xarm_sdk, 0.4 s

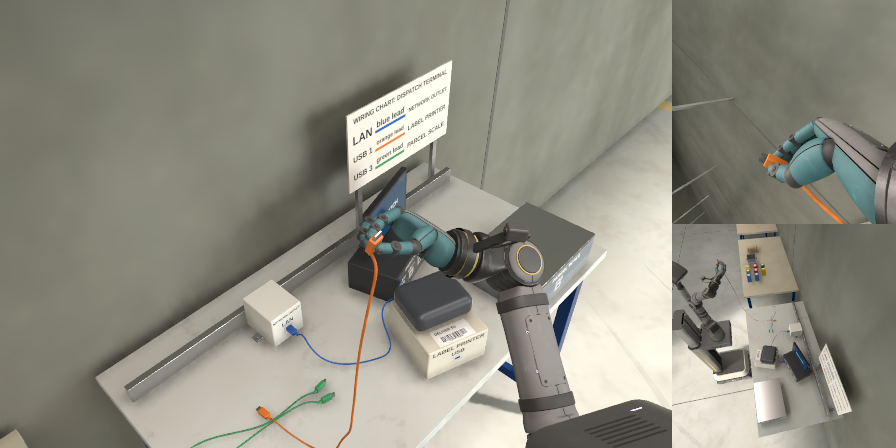R 294 118 760, -3 95 31, 96 -6 27, 5, tips 13 29 104, 17 47 106, 4 48 105. Base. Camera -54 500 1219, 57 -52 -64, -70 -71 -4
arm.set_servo_cartesian([294.1, 118.2, 759.9, 41.5, -65.7, -132.5])
arm.set_gripper_position(58)
arm.move_thumb(13.2, 29.2, 104.0)
arm.move_index(17.2, 46.5, 105.9)
arm.move_middle(4.2, 48.0, 105.1)
base.move(0.0, 0.0, 0.0)

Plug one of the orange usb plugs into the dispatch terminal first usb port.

arm.set_servo_cartesian([294.0, 118.2, 760.0, 41.5, -65.7, -132.5])
arm.set_gripper_position(0)
arm.move_thumb(14.2, 42.2, 100.0)
arm.move_index(16.7, 36.9, 102.3)
arm.move_middle(3.2, 45.0, 104.1)
base.move(-0.1, 0.0, 0.0)
